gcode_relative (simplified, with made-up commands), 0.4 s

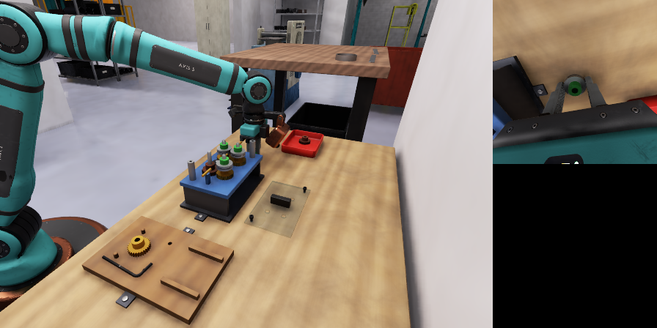R 727 406 15, 0 0 -100, 9 100 0, 39. Camera 952 -309 412, -29 82 -49, 94 33 0

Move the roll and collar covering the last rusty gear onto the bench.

G91 G1 X-0.1 Y-0.1 Z-0.7 A0.0 B0.0 C0.0 S34.3
